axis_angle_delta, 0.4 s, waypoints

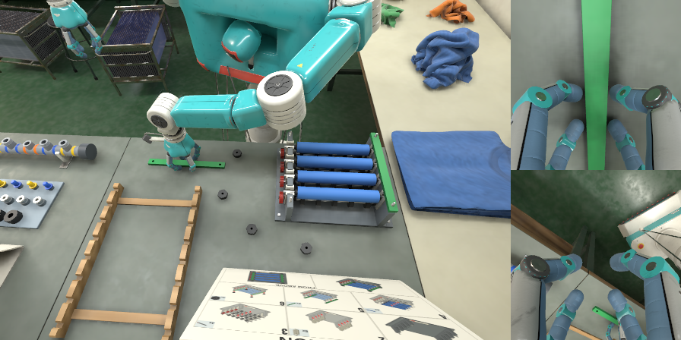R 303 -440 1001, 1 -1 -100, -23 97 -1, 40, tips 0 -27 123, 27 0 123, 0 27 123, -27 0 123. L 424 -75 773, 0 -1 -100, -42 -91 1, 40, tips 0 27 123, 26 0 123, 0 -27 123, -27 0 123. Base. Camera 753 337 1417, -50 -26 -83, -42 91 -3

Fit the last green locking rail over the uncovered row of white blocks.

right position: 0.0 0.0 0.0; gripper: 4.1; thumb: 0.0 0.0 0.0; index: 0.0 0.0 0.0; middle: 0.0 0.0 0.0; ring: 0.0 0.0 0.0
left position: 0.0 0.0 0.0; rotation: -0.41 0.02 0.91 0.1; gripper: 3.1; thumb: 0.0 -0.5 0.0; index: -0.4 0.0 0.0; middle: 0.0 0.5 0.0; ring: 0.4 0.0 0.0
base: 0.0 0.0 0.0
